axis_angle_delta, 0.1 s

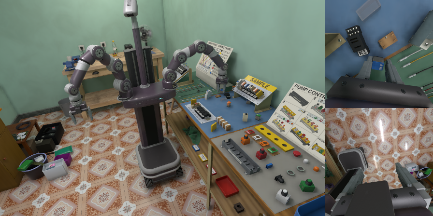R 240 -496 141, 0 0 -100, 0 -100 0, 94. L 127 631 31, 0 0 -100, -71 -71 0, 38. Base. Camera 1386 -256 776, -83 22 -51, 31 94 -10

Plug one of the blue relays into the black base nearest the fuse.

right position: 0.0 0.0 0.0
left position: 0.0 0.0 -0.1; gripper: 0.0
base: 0.0 0.0 0.0
